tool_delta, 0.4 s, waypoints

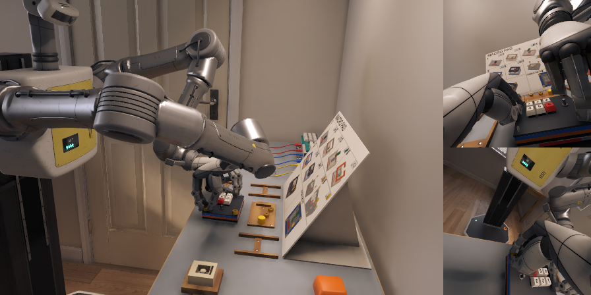R -28 437 868, 0 100 -1, -81 0 59, 4, tips 17 41 133, 27 63 136, 6 61 134, -11 45 61. L 39 445 972, 51 77 -39, -85 53 -6, 0, tips 19 -52 129, 25 -62 135, 7 -64 135, -11 -45 64. Base. Camera 481, 1 30 95, 100 -2 0

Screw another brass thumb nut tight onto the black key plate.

R502500500499499578496t500514495i497490496m500494498r500501499 L498504506498500500500t497508503i499503499m500504499r500500500 B500500500
